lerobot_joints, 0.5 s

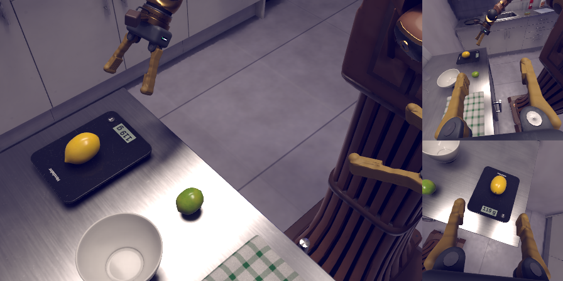R joints 142 71 18 111 63 23 48, 531 -409 153, 70 14 -70, 13 -99 -6, 100. L joints 144 33 19 107 41 -57 65, 440 98 328, -7 -95 -32, -99 3 13, 100. Torso joints 500. Camera 856 233 764, -42 -50 -76, -75 66 -1
{"right_j1.pos": 141.8, "right_j2.pos": 71.1, "right_j3.pos": 18.1, "right_j4.pos": 111.0, "right_j5.pos": 63.3, "right_j6.pos": 23.5, "right_j7.pos": 48.2, "right_grip.pos": 100, "left_j1.pos": 143.7, "left_j2.pos": 33.1, "left_j3.pos": 18.9, "left_j4.pos": 106.6, "left_j5.pos": 41.0, "left_j6.pos": -57.3, "left_j7.pos": 65.2, "left_grip.pos": 100, "t1.pos": 499.6}

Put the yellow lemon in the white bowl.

{"right_j1.pos": 103.5, "right_j2.pos": 63.1, "right_j3.pos": 50.2, "right_j4.pos": 102.2, "right_j5.pos": 19.3, "right_j6.pos": 35.7, "right_j7.pos": 93.8, "right_grip.pos": 100, "left_j1.pos": 143.7, "left_j2.pos": 33.0, "left_j3.pos": 18.9, "left_j4.pos": 106.6, "left_j5.pos": 41.0, "left_j6.pos": -57.3, "left_j7.pos": 65.2, "left_grip.pos": 100, "t1.pos": 499.5}
